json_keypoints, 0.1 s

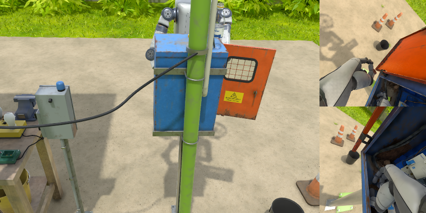R 433 -61 1002, 5 4 -100, 48 87 6, 7, tips 18 31 107, 18 63 108, 6 43 74, -10 40 66, -22 40 59. L 307 16 1147, 89 5 -45, 39 -61 69, 0, tips 33 -78 94, 29 -110 121, 6 -40 64, -10 -37 59, -22 -38 55. Camera 1777 -324 2029, -82 5 -57, 4 100 3
{"right": {"points": [427.0, -66.2, 1121.3, 426.8, -73.0, 1000.7, 440.1, -49.0, 1002.5], "thumb": [17.9, 30.9, 106.5], "index": [18.2, 63.2, 107.7], "middle": [6.3, 43.4, 74.0], "ring": [-10.1, 39.9, 66.0], "little": [-21.7, 39.9, 58.8]}, "left": {"points": [200.3, 10.7, 1201.1, 310.9, 10.1, 1153.6, 303.2, 22.3, 1139.8], "thumb": [32.8, -77.7, 94.4], "index": [28.7, -110.3, 121.0], "middle": [5.8, -39.8, 64.1], "ring": [-10.0, -37.4, 58.7], "little": [-22.2, -37.5, 54.6]}}

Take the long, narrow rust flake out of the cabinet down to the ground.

{"right": {"points": [425.7, -64.0, 1122.1, 430.1, -73.9, 1001.8, 443.6, -49.8, 1003.5], "thumb": [17.8, 31.6, 106.6], "index": [18.1, 63.2, 107.6], "middle": [6.3, 43.7, 73.8], "ring": [-10.0, 39.8, 66.3], "little": [-20.7, 38.9, 59.7]}, "left": {"points": [200.3, 10.7, 1201.1, 310.9, 10.2, 1153.5, 303.2, 22.4, 1139.7], "thumb": [32.9, -77.8, 94.2], "index": [28.6, -110.3, 121.0], "ring": [-10.0, -37.5, 58.6], "little": [-21.9, -37.1, 54.1]}}
